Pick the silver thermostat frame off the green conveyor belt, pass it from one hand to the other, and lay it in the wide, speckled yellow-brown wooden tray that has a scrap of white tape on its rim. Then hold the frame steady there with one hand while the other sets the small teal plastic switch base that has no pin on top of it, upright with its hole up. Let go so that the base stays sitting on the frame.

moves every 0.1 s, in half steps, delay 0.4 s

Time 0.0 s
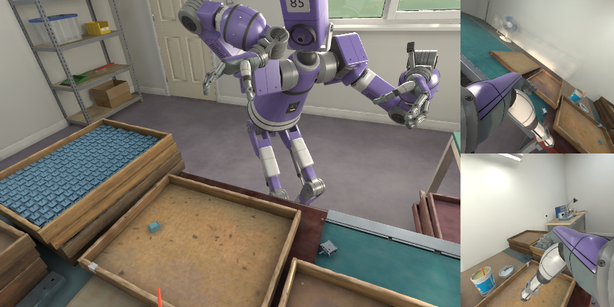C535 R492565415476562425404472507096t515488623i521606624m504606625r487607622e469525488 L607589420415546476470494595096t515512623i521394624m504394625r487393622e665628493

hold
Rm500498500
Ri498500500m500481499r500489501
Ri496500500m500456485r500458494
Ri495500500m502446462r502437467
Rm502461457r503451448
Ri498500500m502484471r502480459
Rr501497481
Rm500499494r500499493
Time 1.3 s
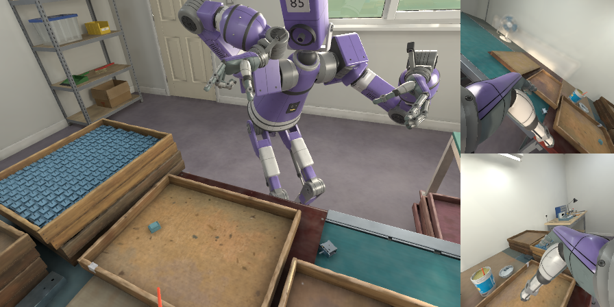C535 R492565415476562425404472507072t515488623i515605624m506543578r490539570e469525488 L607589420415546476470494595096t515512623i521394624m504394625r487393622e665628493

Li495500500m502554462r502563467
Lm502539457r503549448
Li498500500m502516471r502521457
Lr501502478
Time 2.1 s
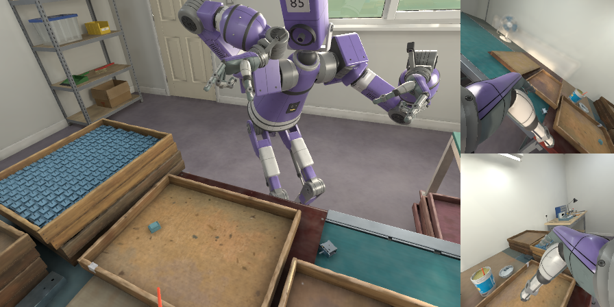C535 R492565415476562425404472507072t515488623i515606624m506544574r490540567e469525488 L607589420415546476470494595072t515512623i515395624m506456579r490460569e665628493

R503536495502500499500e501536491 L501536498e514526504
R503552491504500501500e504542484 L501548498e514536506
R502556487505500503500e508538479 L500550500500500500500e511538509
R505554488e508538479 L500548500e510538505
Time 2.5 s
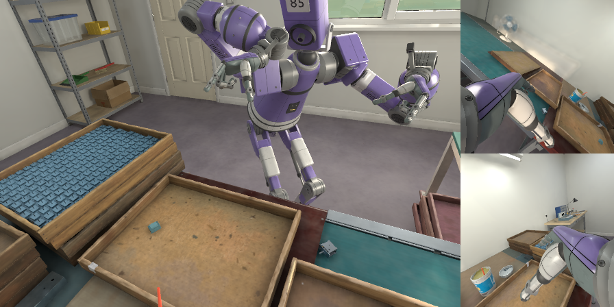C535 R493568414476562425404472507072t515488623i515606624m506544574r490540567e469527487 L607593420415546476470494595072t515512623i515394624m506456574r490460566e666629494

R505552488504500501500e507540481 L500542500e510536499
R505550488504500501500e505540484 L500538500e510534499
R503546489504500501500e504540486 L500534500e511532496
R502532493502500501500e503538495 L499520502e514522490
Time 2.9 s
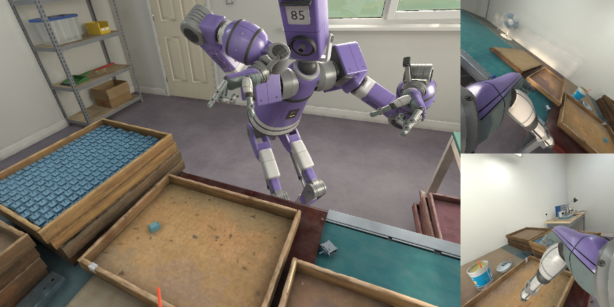C535 R493579412476564427405471506072t515488623i515606624m506544574r490540567e470536483 L607602420415546476470494595072t515512623i515394624m506456574r490460566e669638495

Re500520500 Le511506495
hold
R500500500
hold
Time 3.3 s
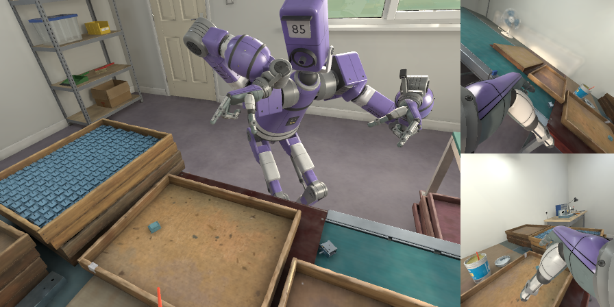C535 R494589410475566429405470506072t515488623i515606624m506544574r490540567e471544480 L607610420415546476470494595072t515512623i515394624m506456574r490460566e671644494

hold
R516506485503498497500t500504501i500497501 L497504490498504499500t500496501i500503501
R534512467507494496500t500509502i500491502 L491508478497510497500t500491502i500509502
R549518447510490493500t500512501i500489501e517504434 L487514464497514497500t500489501i500511501
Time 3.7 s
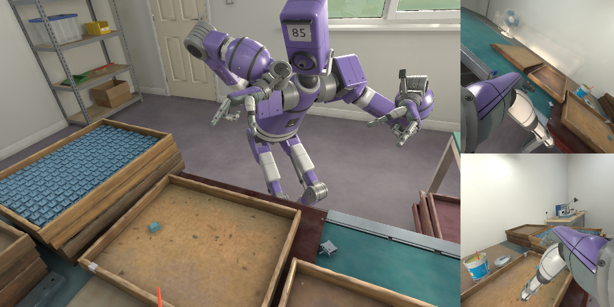C535 R494589410475566429405470506072t515488623i515606624m506544574r490540567e471545480 L607609420415546476470494595072t515512623i515394624m506456574r490460566e672644494

R560526438512488490500t500513500i500488500e522510422 L483516459494518495500t500487500i500512500
R565540438514486490500t500510500i500489500e525514419 L479518452494520494500t500490500i500511500
R567552446515484489500t499500500i500498500e524520422 L480518448494522494500t500489500i500512500
R565562451515484487500t500510500i500488500m500500499r500501498e526522427 L477518446491524492500t500488500i500512500
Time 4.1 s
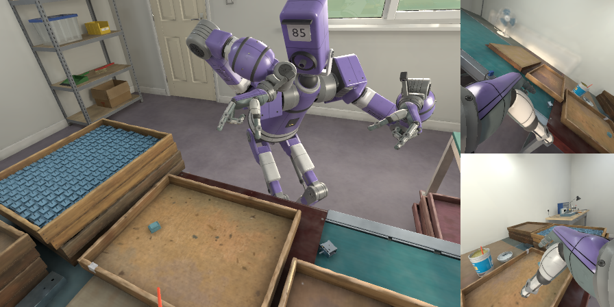C535 R501591404480570431404473500058t515497625i515596626m506544574r490540567e474544472 L606611416414547480476497597059t515504625i515404626m506456574r490460566e670645491

R562570456515484487500t500502500i500498500m501500500r500501500e521534427 L477520444491524492500t500496500i500503500
R563576460515484487500t500503500i500498500m500500501e520540427 L477520444494522494500t501485498i501514498m500500498r500500498
R559578461515484487500t500500499r500500501e518546430 L477520444494522494500t500499500i500503500m501500500r500500499
R559576461515484487500t500501500e516554430 L477520446491522492500t499499500m500500501r500500501
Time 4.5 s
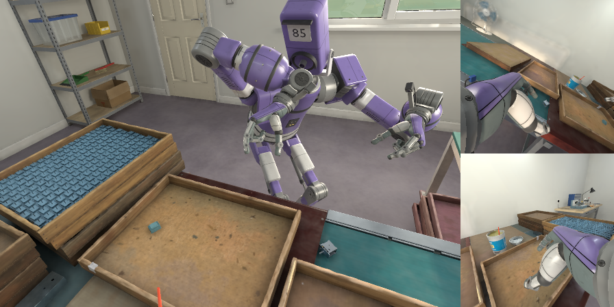C535 R516603392493578438402482488045t515505625i515586626m506544574r490540566e481548455 L601615406414551493493503600037t515489625i515419625m506456574r490460566e664645482

R560576457513486488500t500501500e519560433 L478520448491522492500i499496501m500500501r500500501
R557574455514486490500m500500499e519566438 L482518453494520494500
R556572456512486490500e516570443 L483514457494516495500
R548566458510488491500e517564453 L483512463494514495500
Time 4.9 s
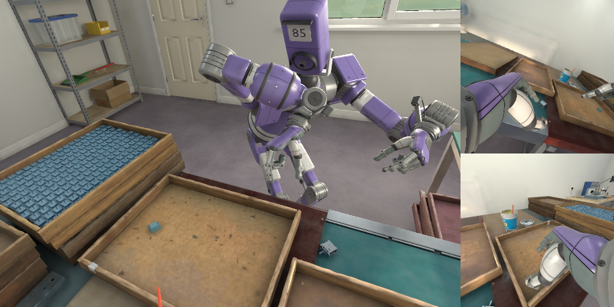C535 R530620383507585448403493475040t515509624i515584626m506544575r490541566e486558439 L596619394417556506512508599028t515483624i516425625m507456574r490460565e656642471

R543562464510490491500e519560461 L484512467494514495500
R537552470508492491500e511562467 L489510470496512495500
R532544474506492494500e511548476 L490508474496510495500
R523532480505494494500e510526486 L490508482497508497500
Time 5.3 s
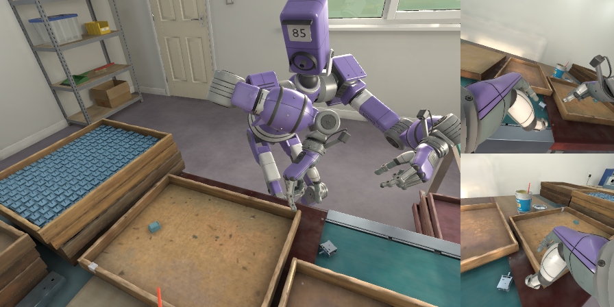C535 R542636374517589458406502466040t515509625i515584626m506544574r490541566e491572426 L592623384421559515526511596029t515484624i515423626m506456574r490460566e649637463

R517522488503496495500e507524489 L494506487498506499500
R510514493e501526491 L497502490
R503508495500498500500e496520495
hold
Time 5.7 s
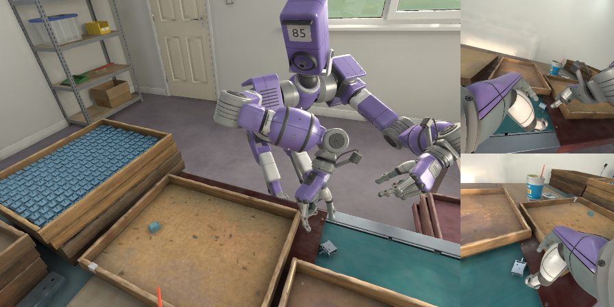C535 R550646369524590464408509462040t515509625i515584626m506544574r490541566e495582421 L590625379424562520535513593029t515484624i515423626m506456574r490460566e644633457

hold
hold
R500500500
R500502500t500502500i500498500
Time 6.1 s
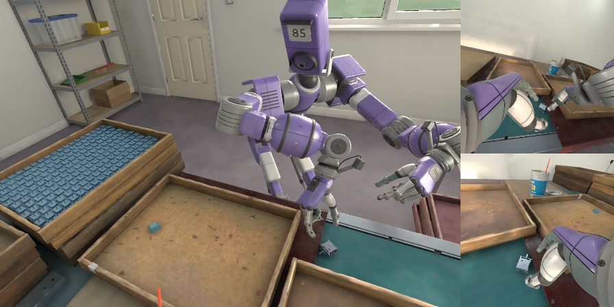C535 R551648368525590465409510461040t515509625i515584626m506544574r490541566e495586419 L589626378425562520536513592029t515484624i515423626m506456574r490460566e643632456

R500516494t500504500i500496500
R498532486i500495500
R499538484t500504500i500495500e503530491
R502538485t500503500i500496500e503540491
R503530489t500503500
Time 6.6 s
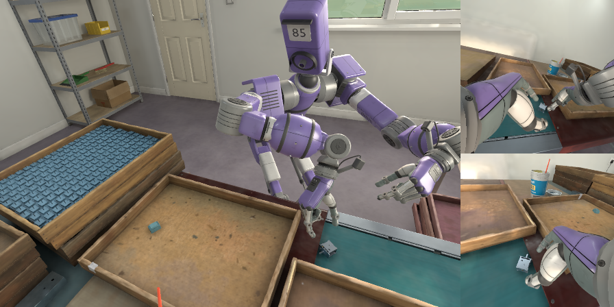C535 R551650367525590465409510461036t515512625i515581626m506544574r490541566e495586419 L589626378425562520536513593029t515484624i515423626m506456574r490460566e643632457

R506522492i500496500
R505524496t501510499i501489499m500500498r500500498 L499500498
Rt501518497i501483497m500500497r500500497
R504522499503500497500t500499500i499503500m500500501r500499500
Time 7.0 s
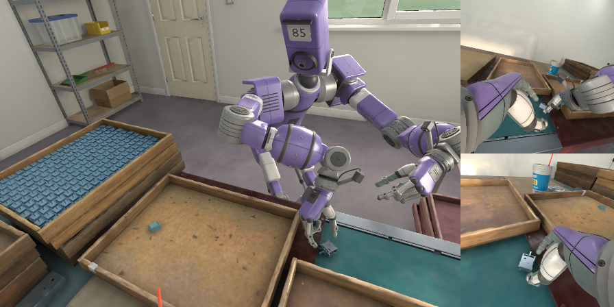C535 R551656364524590464408509461030t515515625i516576625m506544574r490541566e496592417 L589626378425563520536513593029t515484624i515423626m506456574r490460566e643632456

R504518501i497511502m500500502
Rt499491501i497514502r500500502
Rt500496500i497515502
Rt500499500i497516501
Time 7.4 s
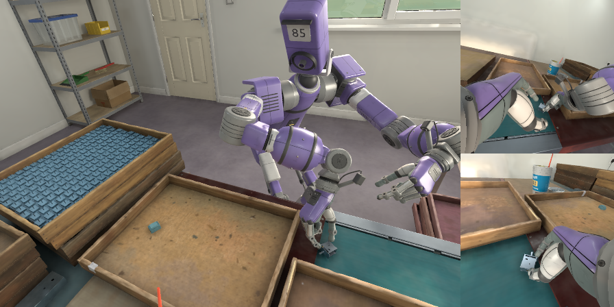C535 R552657363524590463408509461016t516524624i517566624m506544572r490540564e497593417 L589626378425563520536513593029t515484624i515423626m506456574r490460566e643632456

R497512503t500501500i496517501
R503506503i496518501
R509502503i495518501
R509504501i495517500e507510496
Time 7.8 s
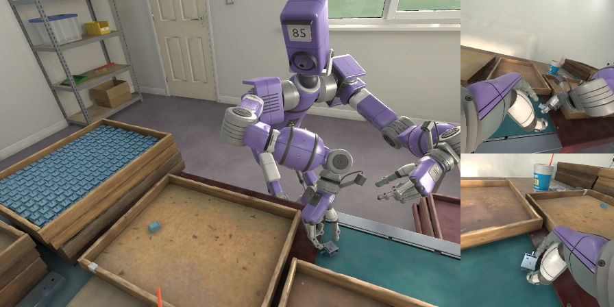C535 R553657363525590463409509460025t515516624i517569624m506544574r490540566e497593417 L589626378425562520536513593029t515484624i515423626m506456574r490460566e643632456

R506508500e507514496
R504512501e503516497
R504512501e503518497
R504512499i498506500
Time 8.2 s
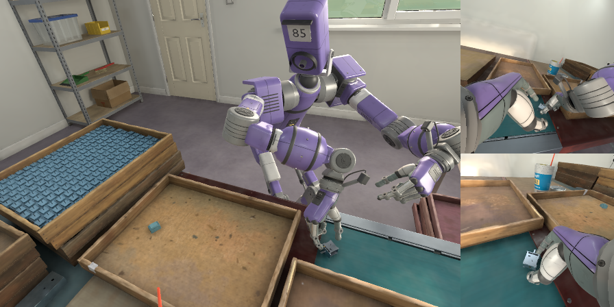C535 R555656363525590464409509460029t515517624i514578626m506544574r490540566e499593416 L589626378425562520536513592029t515484624i515423626m506456574r490460566e643632456

R504508499i499504500
R502504501i500502500
Ri500499500
Ri500497500
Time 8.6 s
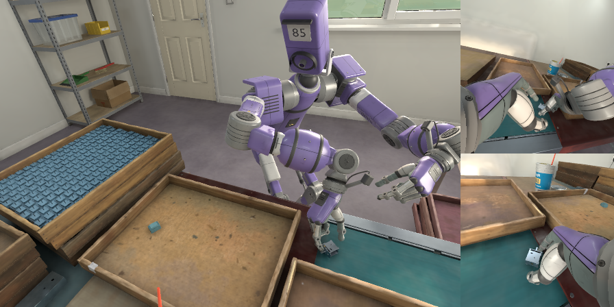C535 R557658363525590464409509461032t515517624i513584626m506544574r490540566e501596415 L589626378425562520536513593029t515484624i515423626m506456574r490460566e643632456

Ri500496499
R500500500i501495499
Ri501495500
Ri501496500
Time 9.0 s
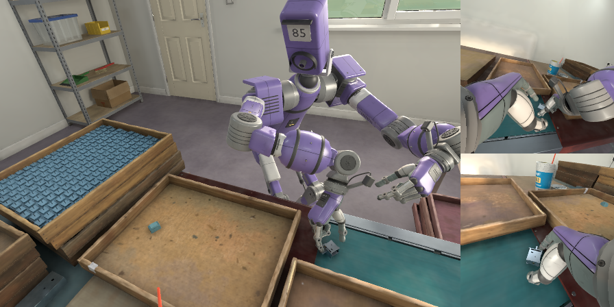C535 R557658363525590464408510461031t515517624i513583626m506544574r490540566e501596415 L589626378425562520536513593029t515484624i515423626m506456574r490460566e643632456

hold
hold
R500496500
R500492500
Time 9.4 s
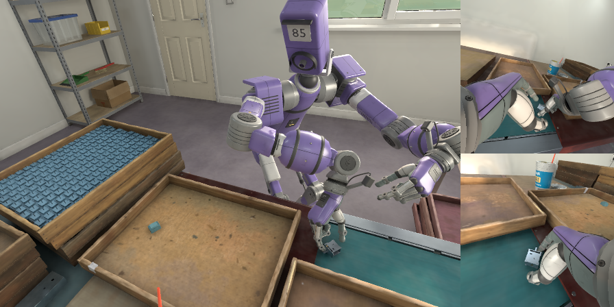C535 R557658363525590465408510461029t515517624i515578625m506544574r490540566e501596415 L589626378425562520536513593029t515484624i515423626m506456574r490460566e643632456

R504494501
R509500501
R511502503
R511502503
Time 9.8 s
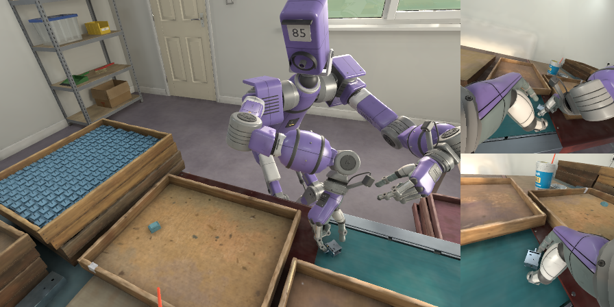C535 R557657363525590465408510461028t515517624i515577625m506544574r490540566e501596415 L589626378425562520536513593029t515484624i515423626m506456574r490460566e643632456

R507502502
hold
Ri500499500
hold
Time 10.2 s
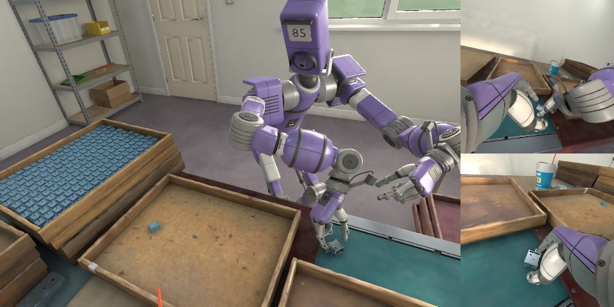C535 R559658364525590465408510461028t515517624i515577625m506544574r490540566e503596415 L589626378425562520536513593029t515484624i515423626m506456574r490460566e643632456

Rt500502500i500497500
R498502501496502499500t500505500i501495500r500500499
R497502503491504499500t501513498i502487498m500500497r500500497
R495504504487506500500t500499500i500501500m500500501r501500500
R495504504485508500500m500500501r500500501
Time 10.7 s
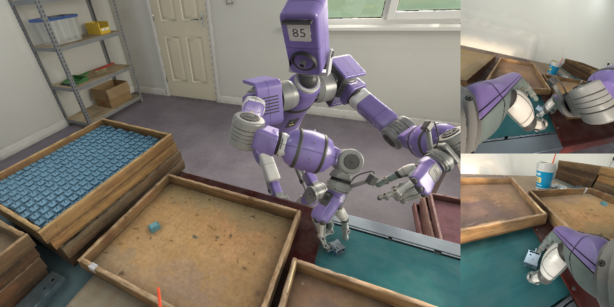C535 R560658364525590465408510461027t515518624i515576625m506544574r490540566e503596415 L589626378425562520536513593029t515484624i515423626m506456574r490460566e643632456

R497504503487508500500
R497502503489506499500
R497502503492504500500
R498502501496504499500i500499500e498516499
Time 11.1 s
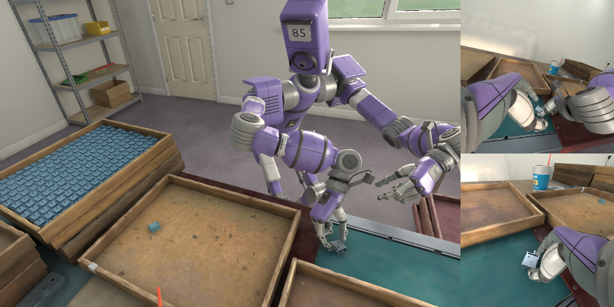C535 R559658364523586454407507465024t515520624i515574625m506544574r490540566e503597415 L589626378425562520536513593029t515484624i515423626m506456574r490460566e643632456

R500502500498502499500
hold
hold
Rt500501500
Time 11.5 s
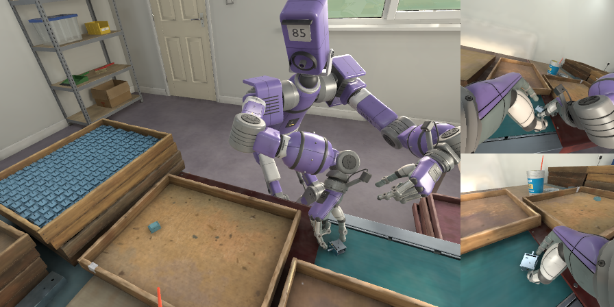C535 R558659364522583449406506468026t515518624i515575625m506544574r490540566e503599415 L589626378425562520536513593029t515484624i515423626m506456574r490460566e643632456

Rt500503500i500498500
Rt500505500i500496500
Rt500505500i500496500
Rt500505500i500496500
Rt500504500i500496500
Rt500504500i500496500
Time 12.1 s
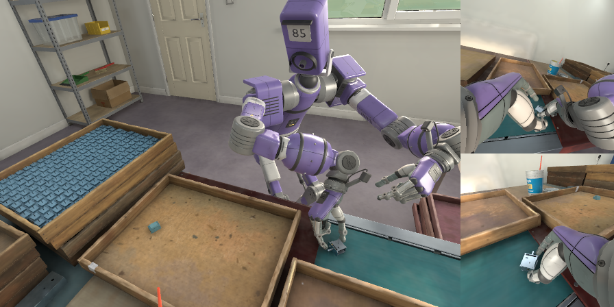C535 R558659364522583449405506468022t515521624i515573625m506544574r490540566e503599415 L589626378425562520536513593029t515484624i515423626m506456574r490460566e643632456

Rt500503499
Rt501511497i501490497m500500498r500500498
Rt501519494i502482494m500500497r500500497
Rt502521494i503480494m500500497r500500497
Ri503480494m500500497r500500497
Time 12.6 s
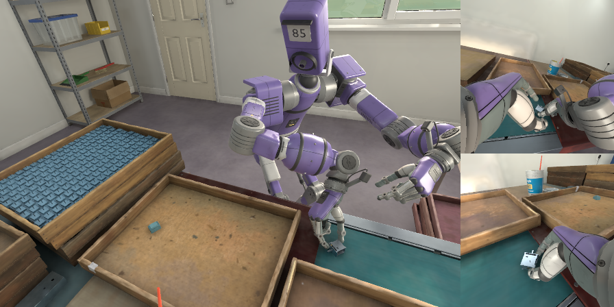C535 R558659364522583449405506468017t515525625i515569626m506544574r490540566e503599415 L589626378425562520536513593029t515484624i515423626m506456574r490460566e643632456

Rm500500497r500500497
Rm500500497r500500497
Rm500500497r500501497
hold
